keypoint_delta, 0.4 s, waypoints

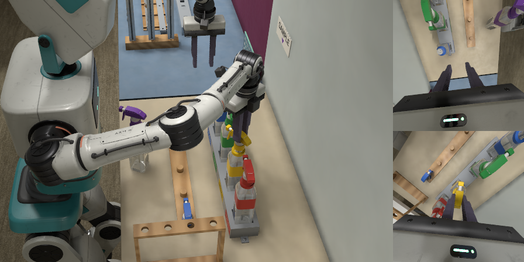R 149 967 1014, 0 100 0, 71 0 71, 20. L 39 913 1308, 0 100 0, -99 0 -13, 44. Base. Camera 1241, 1 68 73, 100 -2 0

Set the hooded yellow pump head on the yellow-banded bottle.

R499506500508500506494500492 L500500500 B500500500
